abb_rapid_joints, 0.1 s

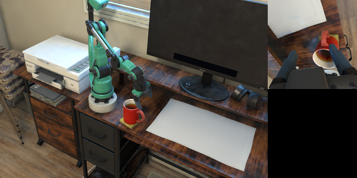R joints 67 -7 112 20 94 -9, 152 -208 161, 29 19 -94, -79 -51 -34, 65. Camera -144 -1043 860, 23 78 -59, 97 -25 4
MoveAbsJ [67.4,-7.1,111.6,19.7,93.6,-9.4], vmax, fine, tool0;
g_MoveTo 64.7;

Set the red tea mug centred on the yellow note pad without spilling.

MoveAbsJ [67.4,-7.7,108.8,19.8,93.6,-9.4], vmax, fine, tool0;
